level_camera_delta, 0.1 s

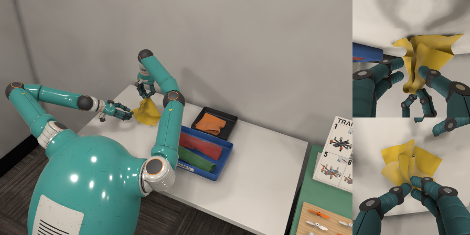R -104 1018 1403, -1 100 10, -88 -5 48, 0, tips 0 -9 145, 12 6 148, -12 6 148. L -190 1080 1337, 80 48 36, -40 -1 92, 22, tips 0 20 146, 12 -19 147, -12 -19 146. Base. Camera 1163, 3 64 77, 100 -5 0

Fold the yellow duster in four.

R500500500500500500501t500526484i500477487m500477487 L516502495502496497499i500500499m500500500 B500500500
